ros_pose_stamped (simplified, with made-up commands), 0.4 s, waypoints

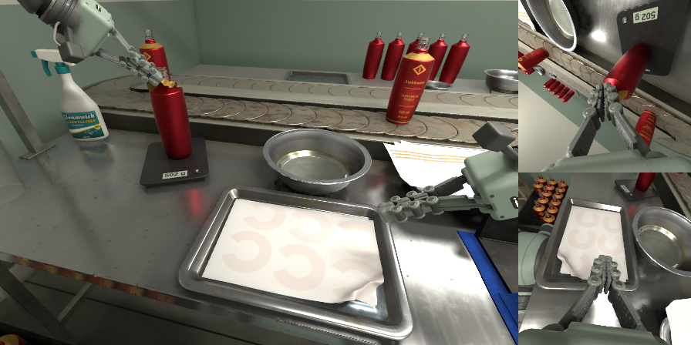R 483 -118 108, 10 76 -64, 99 -13 0, 0. L 642 373 248, 58 -40 -71, -26 73 -63, 0. Camera 154 20 387, 79 19 -58, 23 -97 0
right_pose: {position: {x: 0.4828, y: -0.1185, z: 0.1077}, orientation: {x: -0.680, y: -0.598, z: -0.319, w: 0.279}}
right_gripper: {position: 0.0000}
left_pose: {position: {x: 0.6424, y: 0.3734, z: 0.2477}, orientation: {x: -0.227, y: 0.897, z: -0.286, w: 0.249}}
left_gripper: {position: 0.0005}

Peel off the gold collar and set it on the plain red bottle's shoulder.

right_pose: {position: {x: 0.4825, y: -0.1183, z: 0.1077}, orientation: {x: -0.681, y: -0.598, z: -0.319, w: 0.278}}
left_pose: {position: {x: 0.6413, y: 0.3761, z: 0.2430}, orientation: {x: -0.231, y: 0.845, z: -0.413, w: 0.248}}
left_gripper: {position: 0.0002}
